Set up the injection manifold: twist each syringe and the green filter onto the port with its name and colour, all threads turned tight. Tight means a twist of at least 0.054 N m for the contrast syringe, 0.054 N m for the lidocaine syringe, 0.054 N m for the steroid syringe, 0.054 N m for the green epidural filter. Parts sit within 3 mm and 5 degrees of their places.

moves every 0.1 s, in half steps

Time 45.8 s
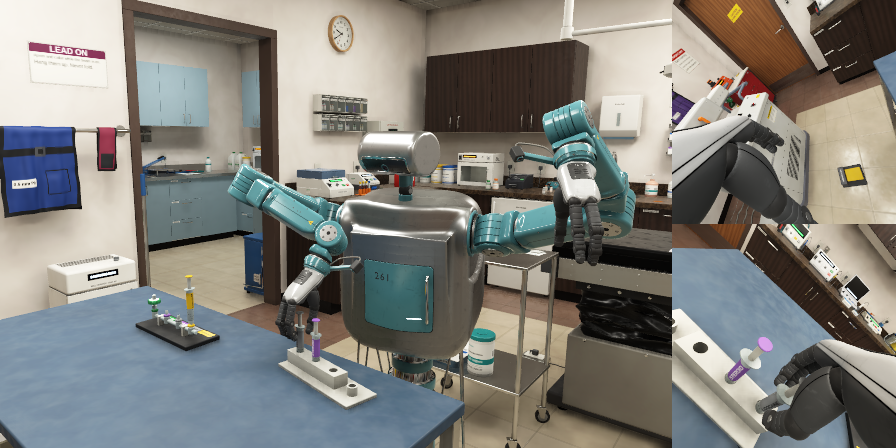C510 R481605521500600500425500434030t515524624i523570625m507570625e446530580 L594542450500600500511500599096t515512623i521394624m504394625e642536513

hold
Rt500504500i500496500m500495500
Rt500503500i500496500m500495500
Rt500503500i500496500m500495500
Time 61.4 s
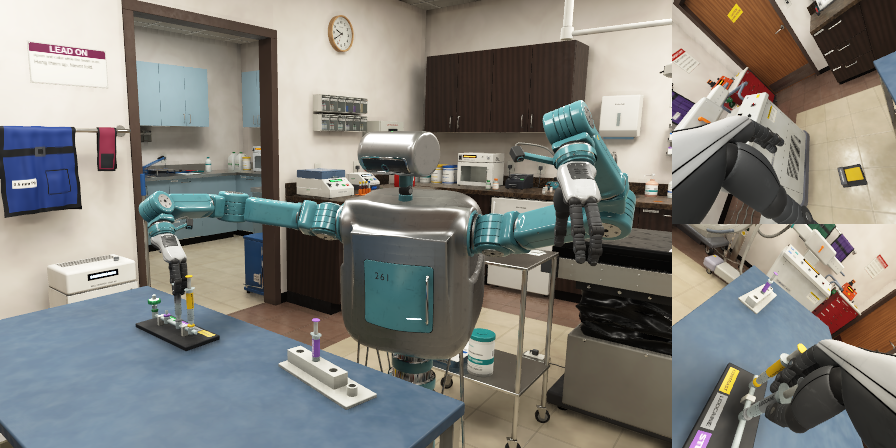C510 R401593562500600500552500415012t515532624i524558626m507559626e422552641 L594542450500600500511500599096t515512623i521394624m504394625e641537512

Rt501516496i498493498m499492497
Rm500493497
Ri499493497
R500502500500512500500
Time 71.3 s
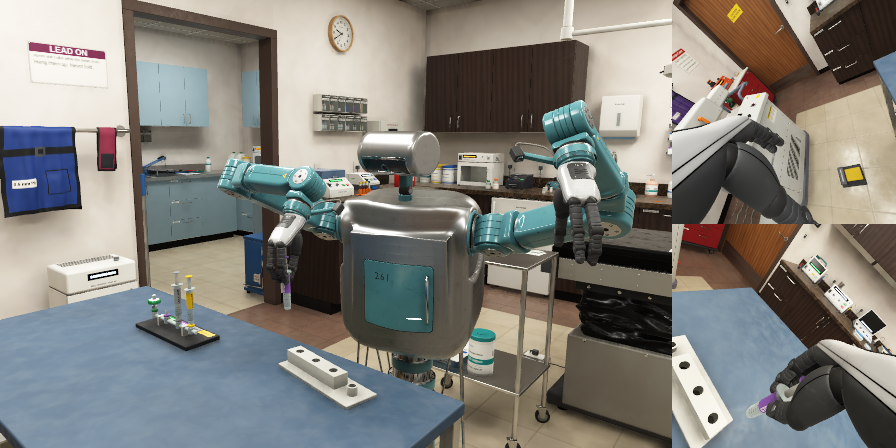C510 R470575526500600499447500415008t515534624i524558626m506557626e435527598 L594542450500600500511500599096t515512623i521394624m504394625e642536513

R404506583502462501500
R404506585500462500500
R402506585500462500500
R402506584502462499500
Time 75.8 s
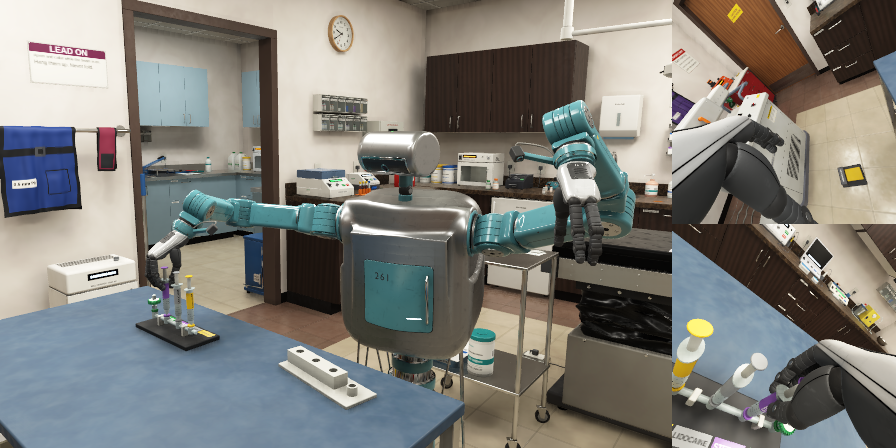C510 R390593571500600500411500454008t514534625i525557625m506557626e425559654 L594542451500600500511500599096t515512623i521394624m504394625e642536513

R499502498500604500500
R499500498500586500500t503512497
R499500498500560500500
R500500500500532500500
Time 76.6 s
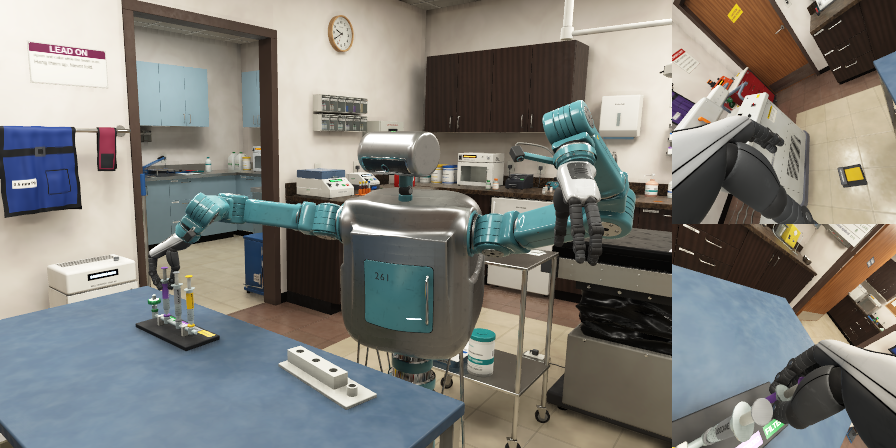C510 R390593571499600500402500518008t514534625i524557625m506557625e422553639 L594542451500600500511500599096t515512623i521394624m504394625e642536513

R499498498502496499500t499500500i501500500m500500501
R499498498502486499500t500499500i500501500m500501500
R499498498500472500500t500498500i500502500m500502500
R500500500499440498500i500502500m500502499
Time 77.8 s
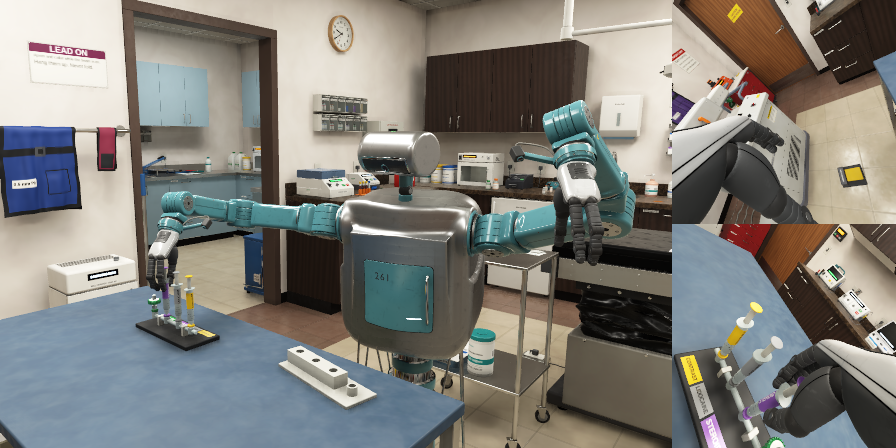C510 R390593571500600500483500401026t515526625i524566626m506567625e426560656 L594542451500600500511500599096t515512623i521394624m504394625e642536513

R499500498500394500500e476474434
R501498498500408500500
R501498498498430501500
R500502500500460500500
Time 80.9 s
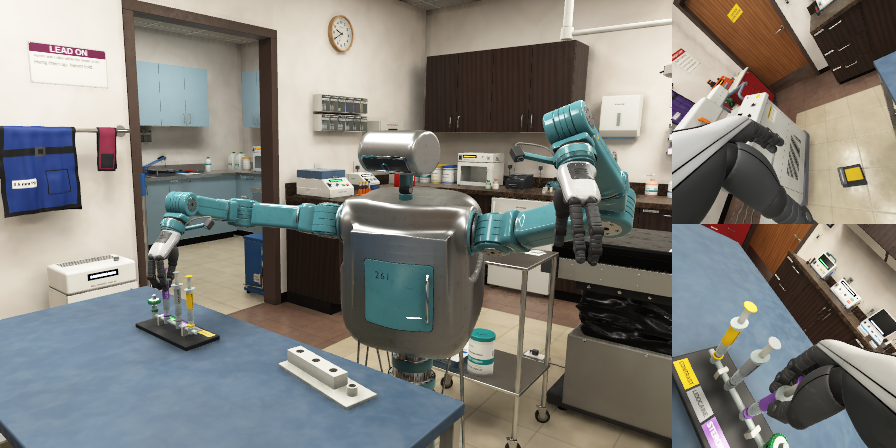C510 R390593571500600501456501410008t514535624i525558626m506558625e426559658 L594542451500600500511500599096t515512623i521394624m504394625e642536513

R501502498498608501500
R499500498500608500500
R499500498500606500500
R499500498500608500500
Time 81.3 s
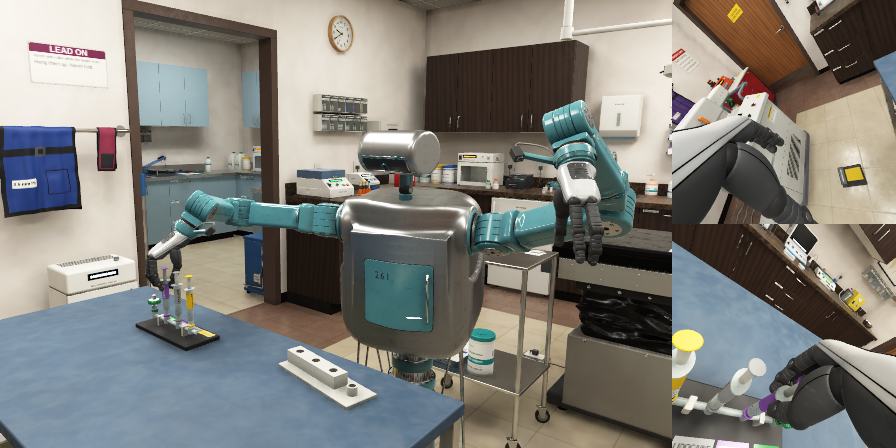C510 R391593571500600500406500466008t514535624i525558626m506558625e425558653 L594542451500600500511500599096t515512623i521394624m504394625e642536513

R499500498500600500500e477476423
R499500496502580499500
R499500498502554501500
R499500498502528499500
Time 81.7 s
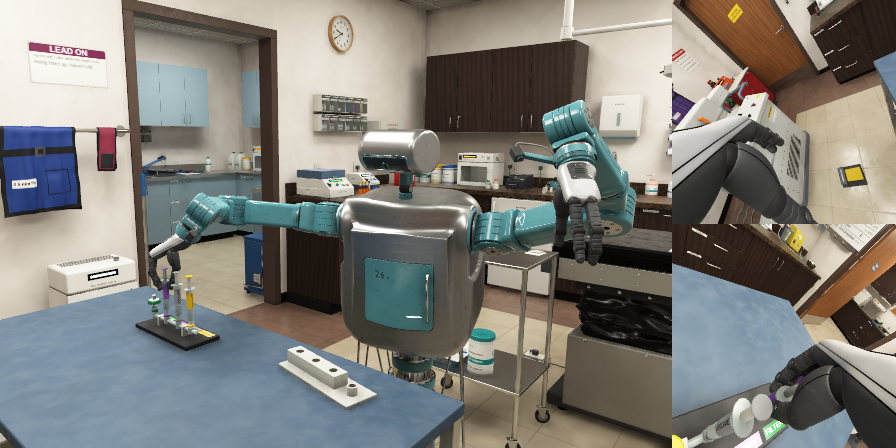C510 R391593571499600500401499516008t514535624i525558626m506558625e422555640 L594542451500600500511500599096t515512623i521394624m504394625e642536513

hold
hold
hold
Rt502508498i499495499m500498499
R498500499500496500500t500501500i500499500m500499500
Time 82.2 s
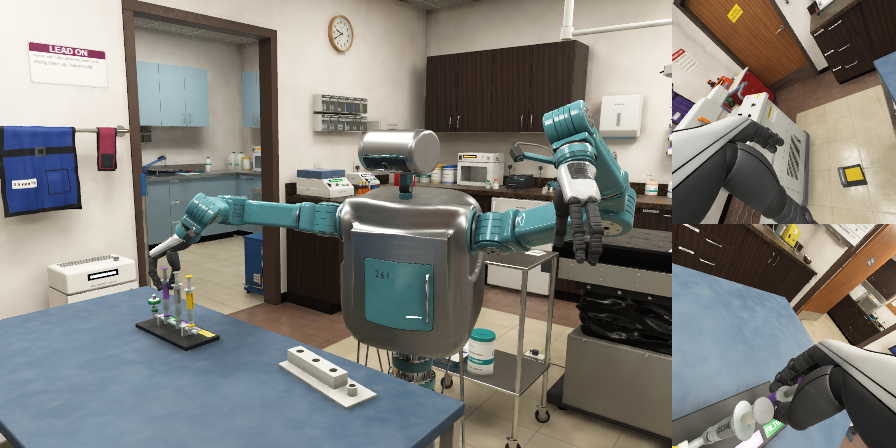C510 R391593571500600500402500518008t514535624i525558626m506558625e421555639 L594542451500600500511500599096t515512623i521394624m504394625e642536513

R498500499500486500500t500499500i500501500m500501500
R499500498502472499500t500499500i500502500m500502500
R500500500501440498500t500499500i500503500m500503500
R501502502501408498500t501498500i500503500m500503500
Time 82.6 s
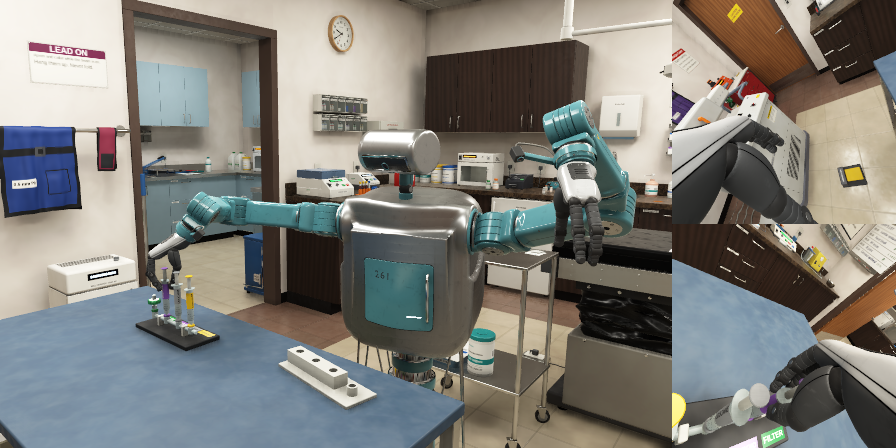C510 R391593571500600500401500486013t513532625i525560626m506560625e422556645 L594542450500600500511500599096t515512623i521394624m504394625e642536513

R499500502500392500500t501493500i500508500m500508500
R499500502500390500500m500506500
R499500502499392498500t501496499i499505499
R498500501499394498500
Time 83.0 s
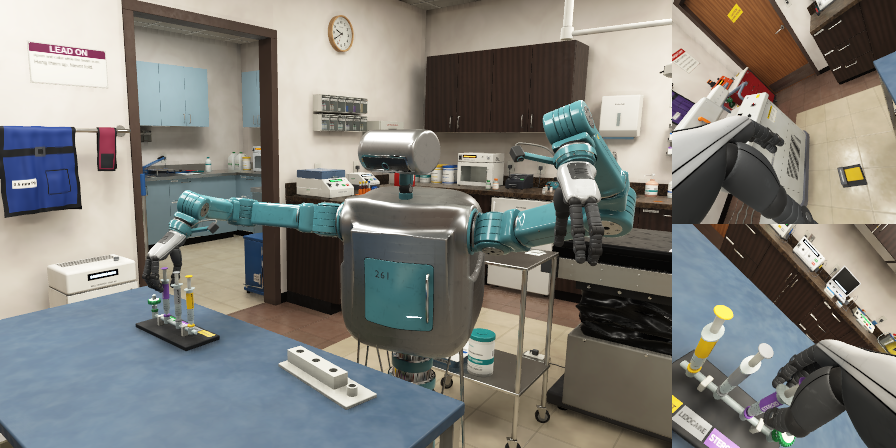C510 R391593571500600501440501420025t514526624i524567625m506567625e426559658 L594542450500600500511500599096t515512623i521394624m504394625e642536513

R498500501498396499500t501500500i499500500m501500500
R498500501498396501500
R498500499498394501500
R498500499500392500500
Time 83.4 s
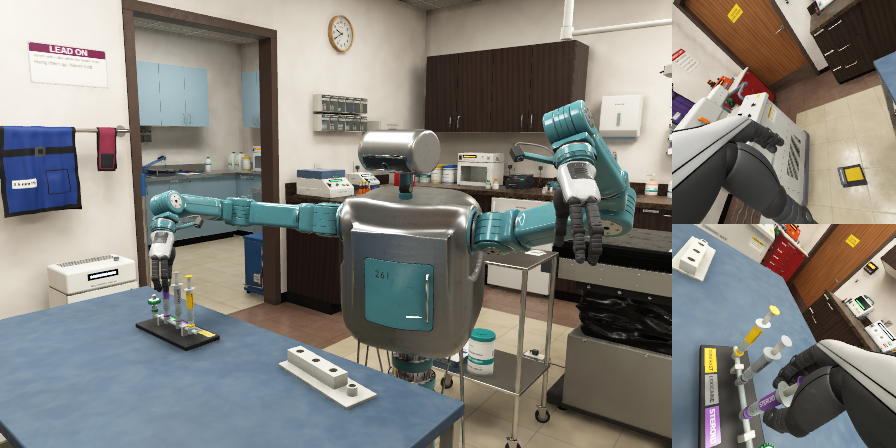C510 R390593571500600500512500401025t515526624i524567626m507567625e425558654 L594542451500600500511500599096t515512623i521394624m504394625e642536513

R499500498500406500500e478482427 Le498500501
R501498498498430501500
R500496500498460501500
hold
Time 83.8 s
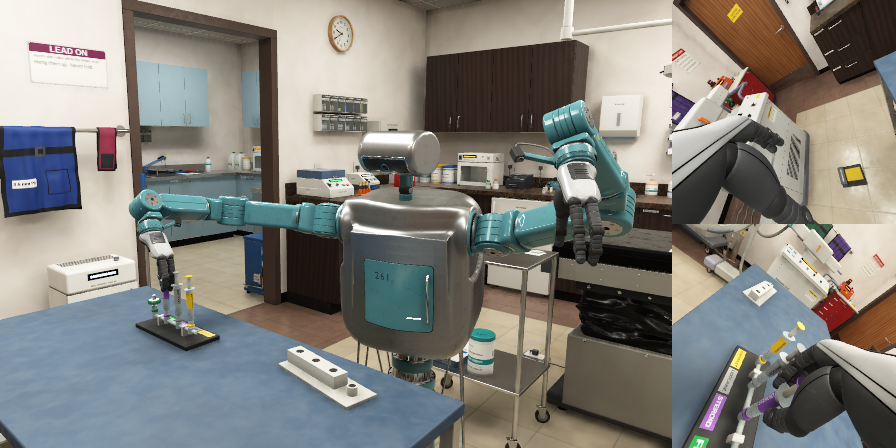C510 R390593571501600499553499415025t515526625i524567626m507567625e422555641 L594542450500600500511500599096t515512623i521394624m504394625e642536513

hold
hold
Rt500502500i500497500m500499500
Rt500506500i500494500m500495500
Ri500494500
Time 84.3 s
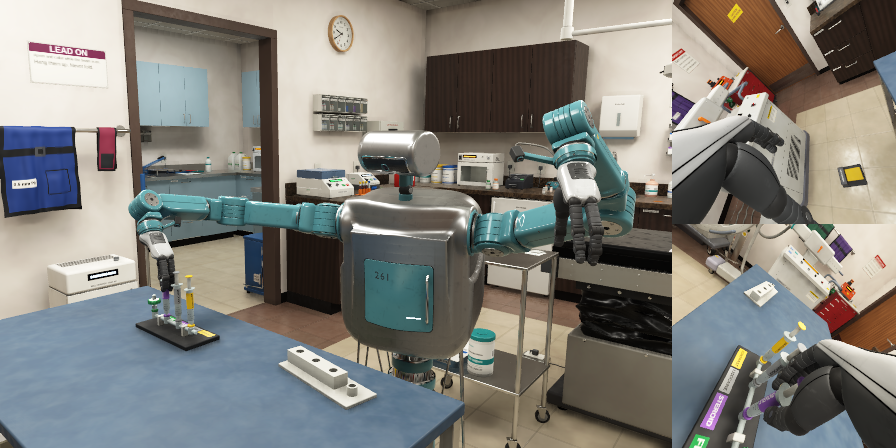C510 R390593571500600499552499415019t515529625i524563626m507564625e422555641 L594542451500600500511500599096t515512623i521394624m504394625e642536513

Rt500505500i500494500m500495500
Rt500505500i500494500m500495500
Rt500505500i500494500m500495500
Rt500500499i500499499m500495500
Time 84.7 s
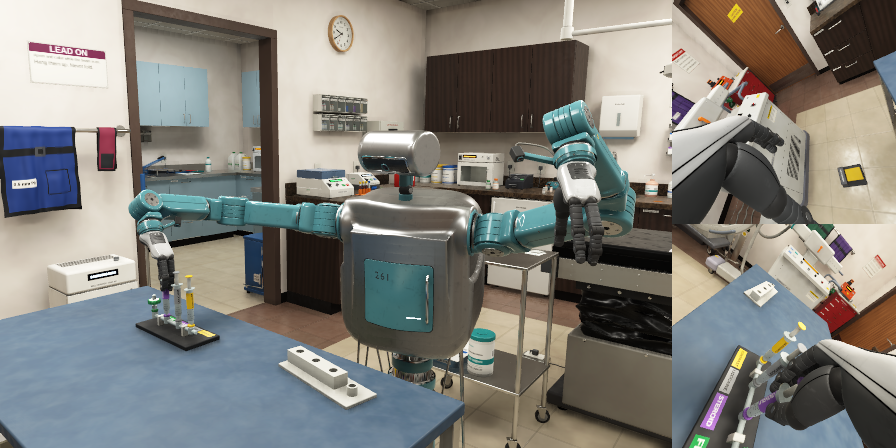C510 R390593571500600499552499415011t515533625i524559627m507559626e422555641 L594542450500600500511500599096t515512623i521394624m504394625e642536513

Rt500503499i499496499m500499500
Rt501511497i498493498m499497498
Rt501516495i498490497m499495497
Rt501515496
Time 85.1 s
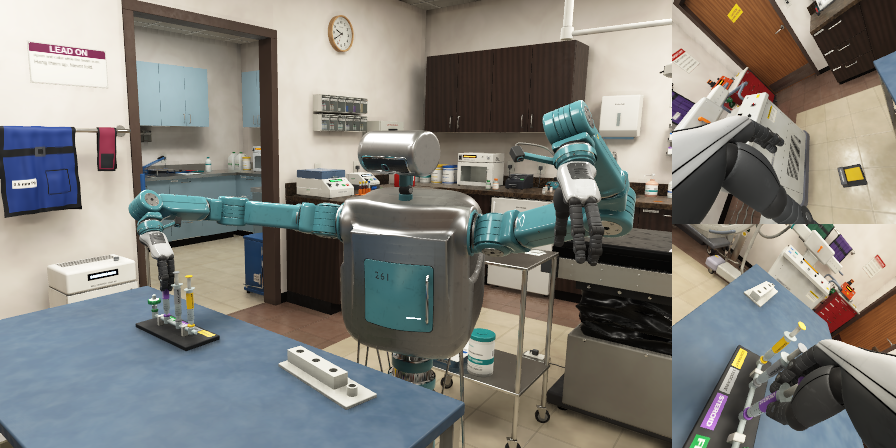C510 R390593571500600499552499415009t515534624i524558626m506558625e422555641 L594542451500600500511500599096t515512623i521394624m504394625e642536513

R498500501501516502500
R500500500501536502500m500495498
R500500500500558500500
R500500500500576500500i498490497
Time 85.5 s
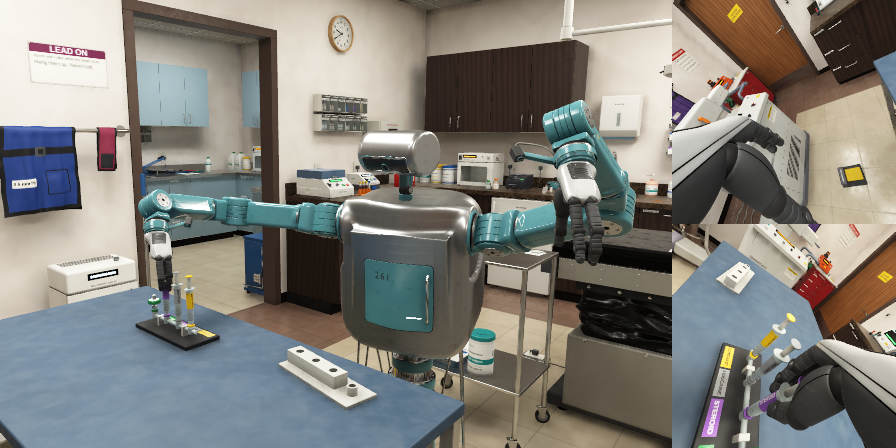C510 R390593571500600500524500403008t514535624i524558626m506558625e423557648 L594542451500600500511500599096t515512623i521394624m504394625e642536513

R500500500500584500500t503516494i498489496m500494497
R500500500500588500500t503518494m500493497
R500500500499588498500i497488496
R500500500499588498500
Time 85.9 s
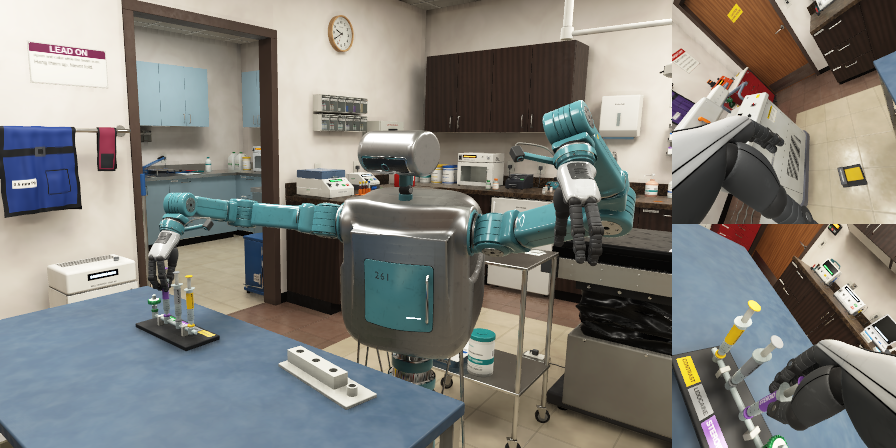C510 R390593571500600500462500408008t515535624i525557626m507558625e426560658 L594542451500600500511500599096t515512623i521394624m504394625e642536513

R502500499500588500500
R501500498500588500500
R499500498500578500500
R499500498500568500500
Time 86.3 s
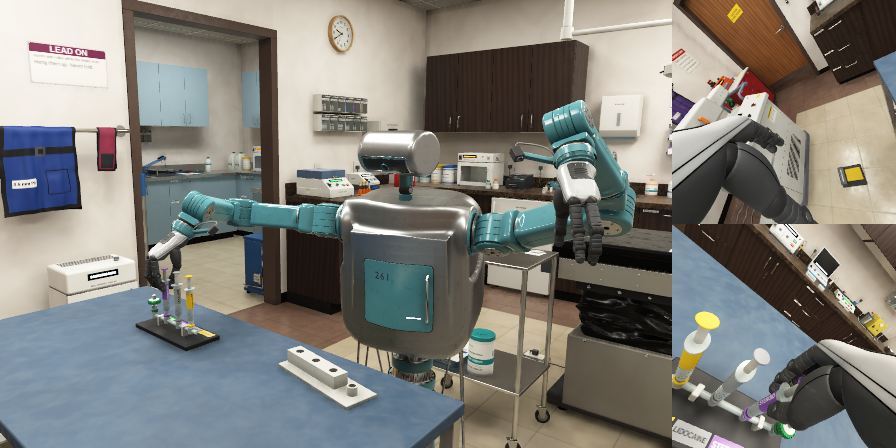C510 R390594571499600500417500444008t514534624i525557626m507558625e426559656 L594542451500600500511500599096t515512623i521394624m504394625e642536513

R499500498499562498500
R499500498499560498500t504517494i497490496
R499500498500558500500t505519493i497489495e485484456
R499498498500558500500i497490496
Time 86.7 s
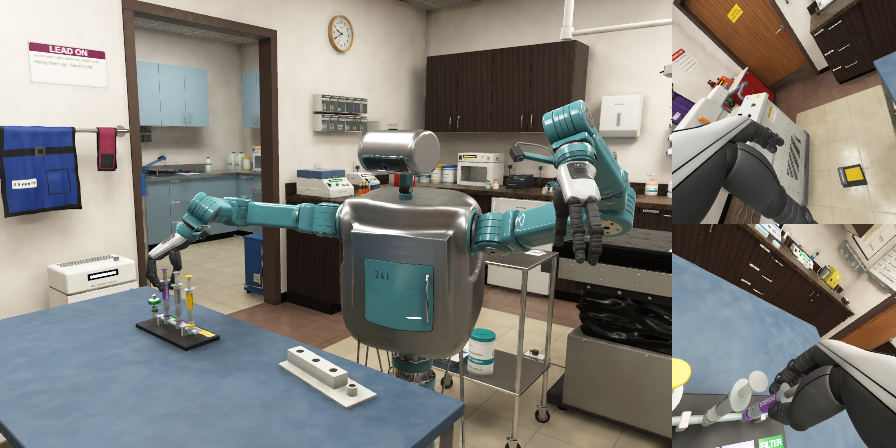C510 R391594571499600500401499484008t513534624i524556625m507558625e423557649 L594542450500600500511500599096t515512623i521394624m504394625e642535513

R500498500500560500500t507519493
R500498500499558498500m499492496
R499498498500540500500e493486462
R500498500500518500500
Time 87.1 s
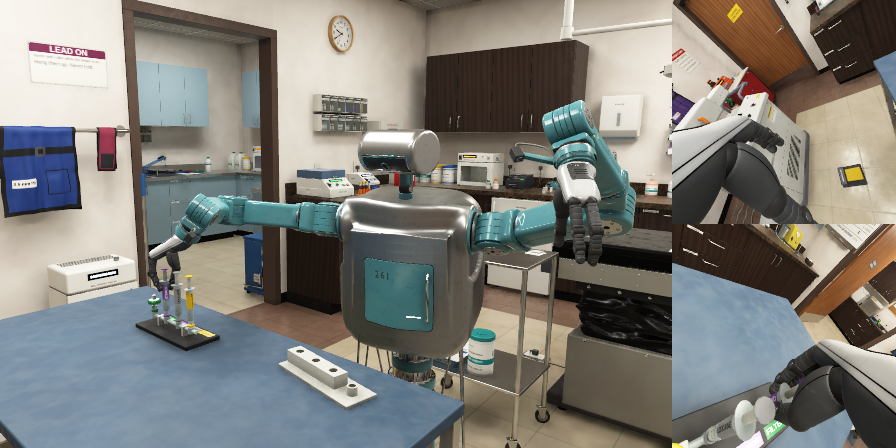C510 R391594571499600500402499517007t511535624i524556626m507558625e421555640 L594542450500600500511500599096t515512623i521394624m504394625e642535513

R500498500
Rt510519494m499491496
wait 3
R500496500
Rt511519493i497490496
hold
hold
R500496500500500500500t507512497i499493498m500495498
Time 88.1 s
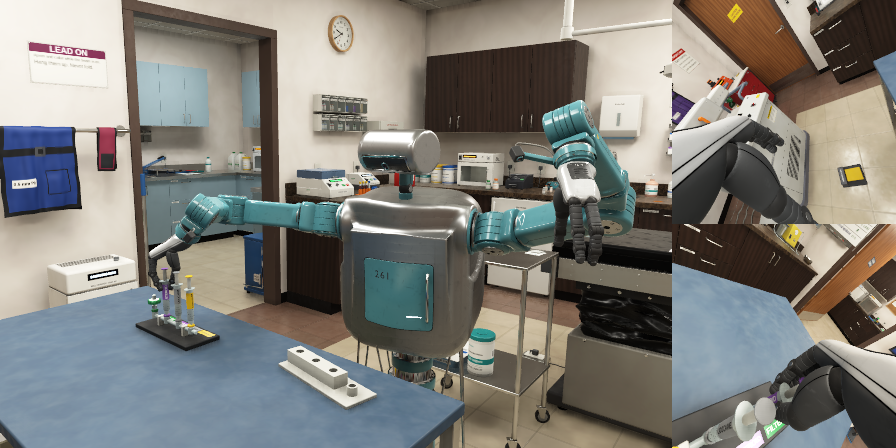C510 R391594571500600500402500518007t512535624i524556626m506558625e421554639 L594542450500600500511500599096t515512623i521394624m504394625e642535513

R500496500500498500500t501502500i500499500m500499500
R500496500500494500500t500499500i500501500m500501500
R500496500500488500500t500499500i499501500m500502500
R500496500500474500500t500499499i500502499m500502499
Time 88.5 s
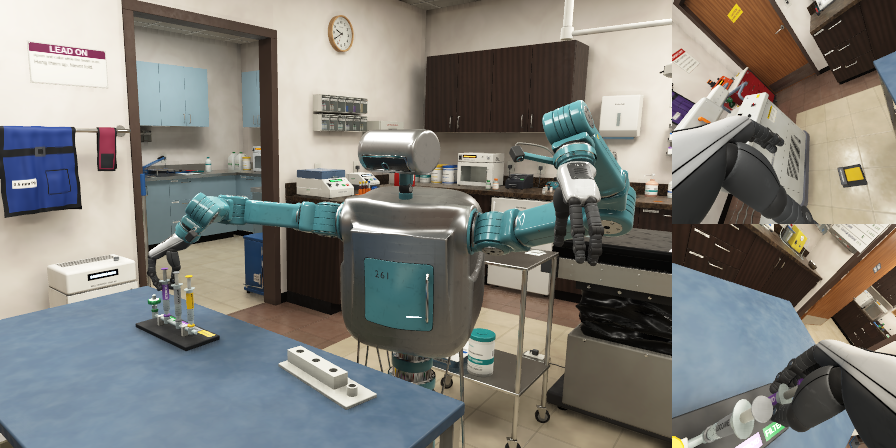C510 R390593571500600500401500511012t511532625i524558626m506560625e422554640 L594542450500600500511500599096t515512623i521394624m504394625e642535513

R502492499500464500500t500498500i500502500m500503500
R501476502500474500500t501494499i500509499m500507500
R500454500t503487500i500514500m500512501
R500426500500498500500t504487499i500514499m500510500
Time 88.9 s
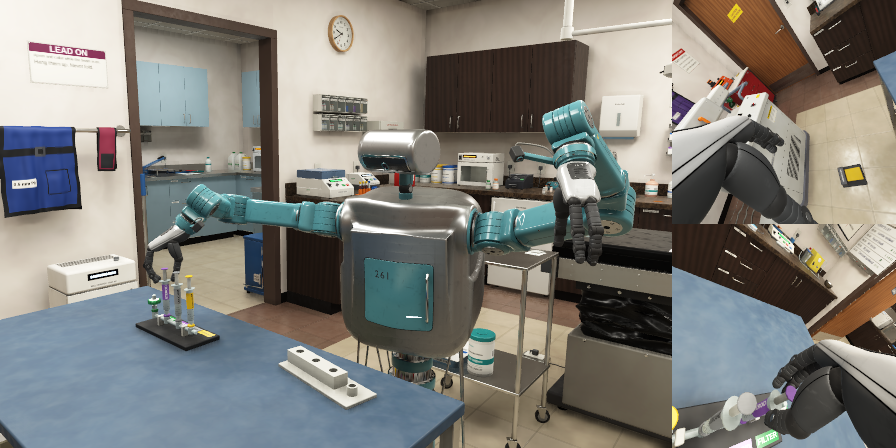C510 R390586571500600500400500496031t513523624i524569625m506569625e422554644 L594542450500600500511500599096t515512623i521394624m504394625e642535513

R502406501t503491499i499509499
R505400509500492500500t501499500i500502500
R510404518500484500500
R519428536502466499500t500503501
